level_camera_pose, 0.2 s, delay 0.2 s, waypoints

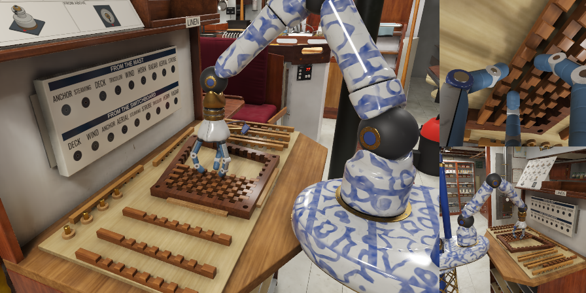R -27 440 782, -3 100 -10, -40 -10 -91, 41, tips 0 -14 146, 31 18 146, -30 18 147. Base. Camera 487, -1 43 90, 100 2 0
R493610446497600490460490409041t500500500i500500500m500500500 B500500500

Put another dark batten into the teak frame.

R498604460497600491460490409041t500499500i500499500
